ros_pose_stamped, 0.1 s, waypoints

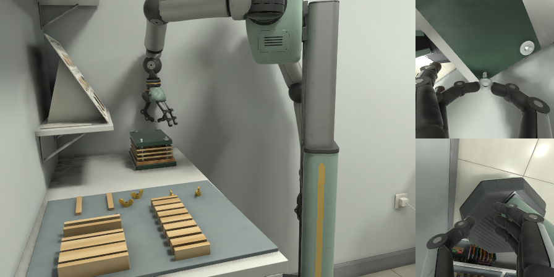R -99 -229 512, 1 0 -100, -71 71 -1, 31, tips 0 -25 145, 23 23 146, 0 24 147, -23 23 146. L 529 -80 996, -1 -1 -100, 98 -20 -1, 16, tips 0 19 129, 23 -78 145, 0 -15 131, -23 -78 145. Base. Camera 32 1357 1236, 19 -96 -21, -98 -19 -3
right_pose: {position: {x: -0.0985, y: -0.2287, z: 0.5115}, orientation: {x: -0.382, y: 0.924, z: -0.003, w: 0.006}}
right_gripper: {position: 0.0313}
right_thumb: {thumb_x: 0.0000, thumb_y: -0.0254, thumb_z: 0.1450}
right_index: {index_x: 0.0230, index_y: 0.0231, index_z: 0.1462}
right_middle: {middle_x: 0.0000, middle_y: 0.0236, middle_z: 0.1467}
right_ring: {ring_x: -0.0230, ring_y: 0.0234, ring_z: 0.1463}
left_pose: {position: {x: 0.5290, y: -0.0795, z: 0.9956}, orientation: {x: 0.775, y: 0.632, z: -0.004, w: 0.000}}
left_gripper: {position: 0.0157}
left_thumb: {thumb_x: 0.0000, thumb_y: 0.0186, thumb_z: 0.1291}
left_index: {index_x: 0.0230, index_y: -0.0777, index_z: 0.1446}
left_middle: {middle_x: 0.0000, middle_y: -0.0149, middle_z: 0.1309}
left_ring: {ring_x: -0.0230, ring_y: -0.0783, ring_z: 0.1452}
base: {forward: 0.0000, left: 0.0000, turn_left: 0.000}

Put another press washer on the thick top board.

right_pose: {position: {x: -0.0981, y: -0.2288, z: 0.5115}, orientation: {x: -0.384, y: 0.923, z: -0.008, w: 0.010}}
right_gripper: {position: 0.0305}
right_thumb: {thumb_x: 0.0000, thumb_y: -0.0256, thumb_z: 0.1454}
right_index: {index_x: 0.0230, index_y: 0.0234, index_z: 0.1468}
right_middle: {middle_x: 0.0000, middle_y: 0.0231, middle_z: 0.1463}
right_ring: {ring_x: -0.0230, ring_y: 0.0236, ring_z: 0.1463}
left_pose: {position: {x: 0.5294, y: -0.0812, z: 0.9955}, orientation: {x: 0.775, y: 0.632, z: -0.004, w: 0.003}}
left_gripper: {position: 0.0021}
left_thumb: {thumb_x: 0.0000, thumb_y: 0.0137, thumb_z: 0.1268}
left_index: {index_x: 0.0230, index_y: -0.0778, index_z: 0.1446}
left_middle: {middle_x: 0.0000, middle_y: -0.0067, middle_z: 0.1264}
left_ring: {ring_x: -0.0230, ring_y: -0.0786, ring_z: 0.1451}
base: {forward: -0.0002, left: 0.0002, turn_left: 0.000}
